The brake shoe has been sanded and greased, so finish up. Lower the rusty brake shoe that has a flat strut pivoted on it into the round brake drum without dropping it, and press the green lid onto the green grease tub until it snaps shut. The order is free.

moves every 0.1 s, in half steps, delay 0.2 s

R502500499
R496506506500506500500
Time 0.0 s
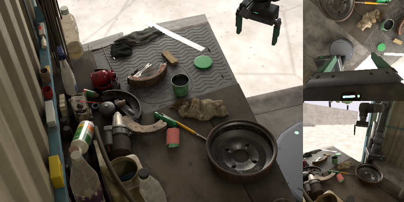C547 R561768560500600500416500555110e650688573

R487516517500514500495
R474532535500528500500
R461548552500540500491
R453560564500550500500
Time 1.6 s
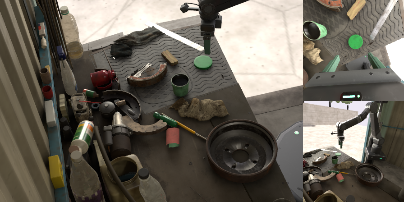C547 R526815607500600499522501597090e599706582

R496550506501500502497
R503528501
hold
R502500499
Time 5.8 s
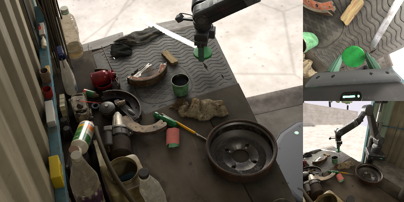C547 R521821607500600500523500597073e594710583

R483480470
R489494483
R497498492
hold
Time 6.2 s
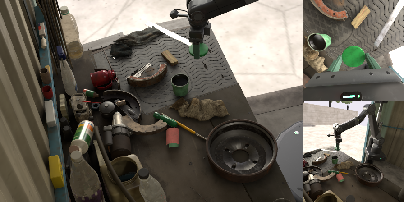C547 R517815601500600500523500597073e594709580

hold
hold
R493498486
R480500469
R469502449
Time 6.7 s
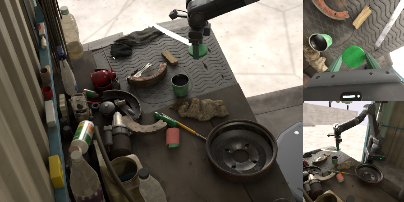C547 R516815600500600500523500597073e594709579

R460502436
R455500429
R455502427
R458500430
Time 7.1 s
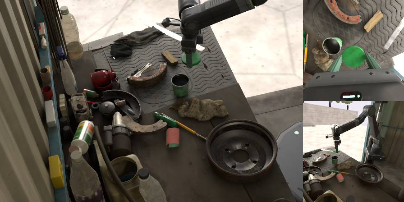C547 R508816587500600500523500597073e589714573

R463504439
R474516458
R487528477
R497530491
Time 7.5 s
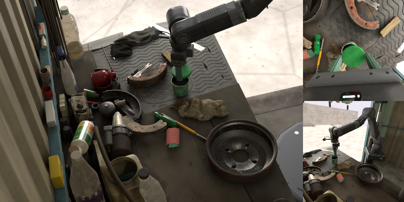C547 R499818574500600500523499597073e583719567

R501526497
R503522501
R503516501
R503508501
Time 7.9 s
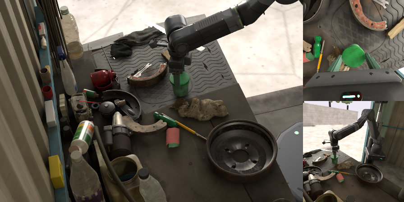C547 R498824573500600500523500597073e580722566

hold
hold
R502500499
R503494501
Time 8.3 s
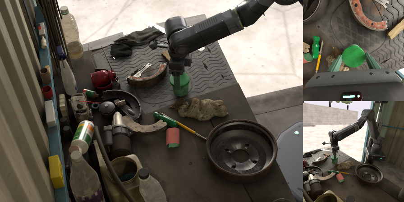C547 R498824573500600501523499597073e580722566

R505492502
R508494504
R505504502
R503512501
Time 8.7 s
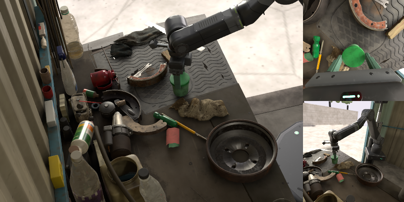C547 R499824573500600500523500597073e581721566

hold
hold
hold
R502506499
